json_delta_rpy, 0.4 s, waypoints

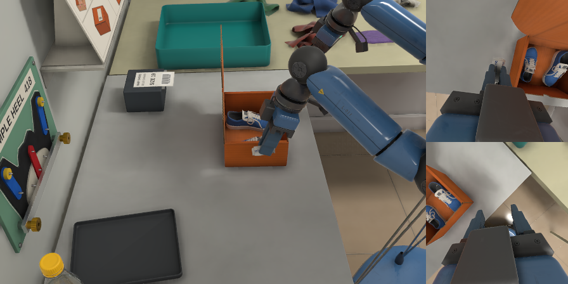R 528 -96 146, 42 4 -91, 9 -100 0, 60. L 428 259 122, 24 22 -95, 65 -76 -1, 13. Base. Camera -22 924 826, 51 -56 -65, -75 -66 -3

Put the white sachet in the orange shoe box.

{"right": {"position": {"x": 0.2, "y": -0.2, "z": -0.2}}, "left": {"position": {"x": 102.6, "y": -103.8, "z": -8.5}, "rotation": {"roll": -0.3, "pitch": 0.0, "yaw": -0.1}, "grip": 0.13}, "base": {"forward": 0.1, "left": 0.1, "turn_left": 0.0}}
